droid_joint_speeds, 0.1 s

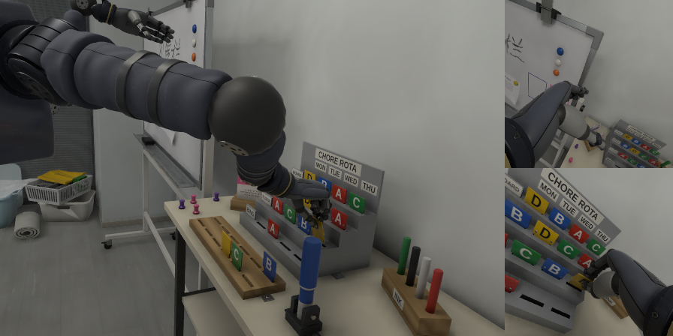R joints 44 82 -75 113 2 -57 102, 515 -485 130, 34 -20 -92, 79 -47 39, 0, tips 15 40 124, 24 53 125, 6 53 125, -10 43 56, -22 42 51. L joints 61 23 -12 111 52 -87 72, 580 111 539, 25 -83 -49, -97 -20 -15, 96, tips 15 12 123, 21 -106 124, 4 -106 125, -13 -107 122, -28 -104 102. Torso joints 749. Base. Camera -267 -816 468, 81 53 -26, 56 -82 7

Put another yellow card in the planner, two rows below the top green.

[-0.08, -0.06, -0.01, -0.08, -0.11, 0.02, 0.09, 1.00, 0.000, 0.000, 0.000, 0.000, 0.000, 0.000, 0.000, 0.000, 0.000, 0.000, 0.000, 0.000, 0.000, 0.000, 0.000, 0.00, 0.00, 0.00, 0.01, 0.00, 0.00, 0.00, 0.00, 0.000, 0.000, 0.000, 0.000, 0.000, 0.000, 0.000, 0.000, 0.000, 0.000, 0.000, 0.000, 0.000, 0.000, 0.000, 0.001, 0.000, 0.000, 0.00]
